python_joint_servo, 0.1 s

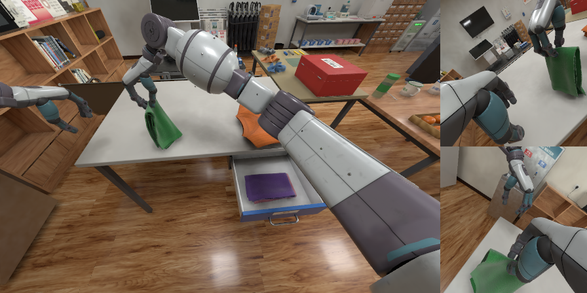R joints 104 5 -59 73 83 -80 -29, 768 231 1019, 0 0 -100, 1 100 0, 4, tips 21 43 153, 30 68 154, 6 66 154. L joints 89 85 -55 114 75 -52 20, 692 457 1012, 13 -3 -99, -97 21 -13, 53, tips 21 -21 154, 30 -95 155, 6 -95 154. Torso joints 400. Base. Head -6 49. Camera 226 -7 1348, 66 -6 -75, -10 -100 0
right.servo_j([1.821, 0.088, -1.031, 1.279, 1.447, -1.392, -0.498])
right.gripper.move(0.004)
right.move_thumb(0.021, 0.043, 0.153)
right.move_index(0.030, 0.068, 0.154)
right.move_middle(0.006, 0.066, 0.154)
left.servo_j([1.553, 1.485, -0.964, 1.992, 1.314, -0.903, 0.353])
left.gripper.move(0.053)
left.move_thumb(0.021, -0.021, 0.154)
left.move_index(0.030, -0.095, 0.155)
left.move_middle(0.006, -0.095, 0.154)
torso.move(0.400)
base.move(0.000, 0.000, 0.000)
head.move(-0.098, 0.851)

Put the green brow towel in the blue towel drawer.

right.servo_j([1.835, 0.103, -1.018, 1.312, 1.461, -1.416, -0.473])
right.gripper.move(0.000)
right.move_thumb(0.025, 0.069, 0.143)
right.move_index(0.030, 0.052, 0.147)
right.move_middle(0.007, 0.058, 0.150)
left.move_index(0.030, -0.095, 0.154)
head.move(-0.099, 0.852)
